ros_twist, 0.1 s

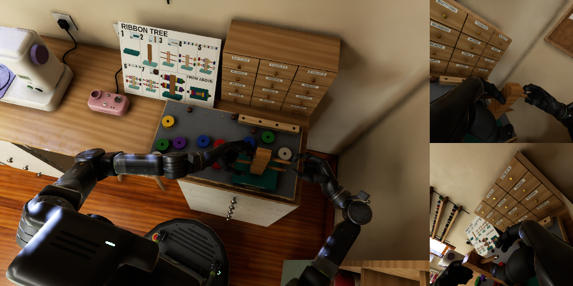R 488 -248 214, -23 97 -1, 97 22 -7, 28, tips 15 25 125, 24 69 126, 7 68 125, -10 40 66, -21 39 59. L 414 -102 216, 5 -94 -34, -100 -6 0, 55, tips 15 -19 124, 21 -72 125, 7 -106 126, -10 -40 66, -21 -39 59. Base. Camera 121 -146 1059, 34 18 -92, 46 -89 0

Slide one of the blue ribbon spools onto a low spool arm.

right_twist: {linear: {x: 0.000, y: 0.000, z: 0.000}, angular: {x: 0.00, y: 0.00, z: 0.00}}
right_gripper: {position: 0.028}
right_thumb: {thumb_x: 0.000, thumb_y: 0.000, thumb_z: 0.000}
right_index: {index_x: 0.000, index_y: 0.000, index_z: 0.000}
right_middle: {middle_x: 0.000, middle_y: 0.000, middle_z: 0.000}
right_ring: {ring_x: 0.000, ring_y: 0.000, ring_z: 0.000}
right_little: {little_x: 0.000, little_y: 0.000, little_z: 0.000}
left_twist: {linear: {x: -0.021, y: 0.066, z: -0.001}, angular: {x: 0.00, y: 0.00, z: 0.00}}
left_gripper: {position: 0.054}
left_thumb: {thumb_x: 0.000, thumb_y: 0.000, thumb_z: 0.000}
left_index: {index_x: -0.004, index_y: -0.019, index_z: -0.001}
left_middle: {middle_x: 0.000, middle_y: 0.000, middle_z: 0.000}
left_ring: {ring_x: 0.000, ring_y: 0.000, ring_z: 0.000}
left_little: {little_x: 0.000, little_y: 0.000, little_z: 0.000}
cmd_vel: {linear: {x: 0.000, y: 0.000}, angular: {z: 0.00}}
